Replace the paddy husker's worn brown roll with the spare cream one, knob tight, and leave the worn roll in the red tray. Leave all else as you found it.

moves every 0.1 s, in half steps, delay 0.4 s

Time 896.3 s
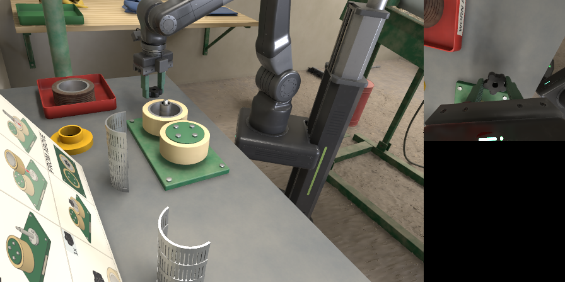C533 R467607471500600500562500579047e542500495

R529468428499430498500
R531482421500432500500
R531496421498440501500
R529508428497450499500
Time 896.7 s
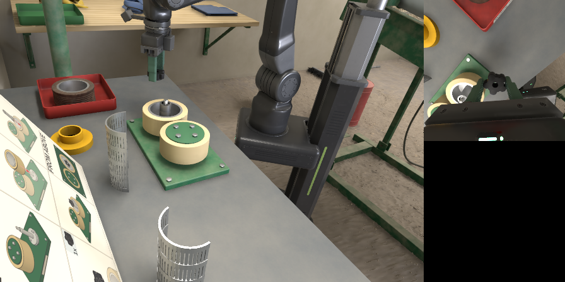C533 R471591464500600500514500599047e550498497

R524518442499464498500
R517522460500478500500
R508522480498490501500
R502518495
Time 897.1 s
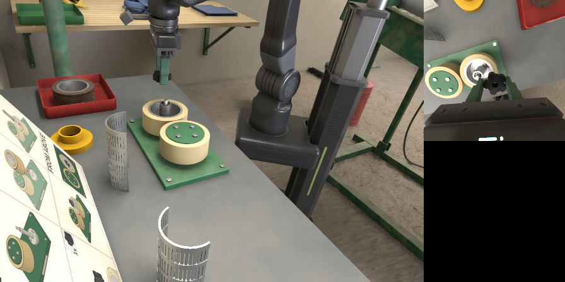C533 R477587447500600500466500594047e551498493

R501512502
R501504504500500500500
hold
hold
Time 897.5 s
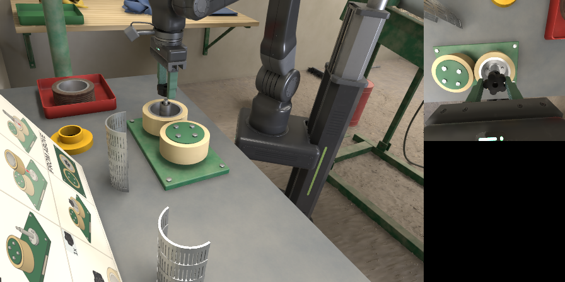C533 R481592438500600500448500586047e550499489

R501498502
hold
R501500502
R501504502
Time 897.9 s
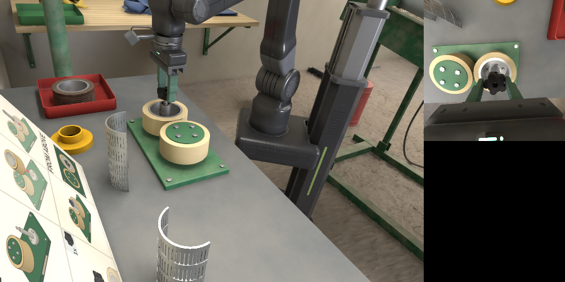C533 R481593438500600500448500585047e549500489

R501508502
R501508502
R501508502
R501508502
R501506502
R501502502
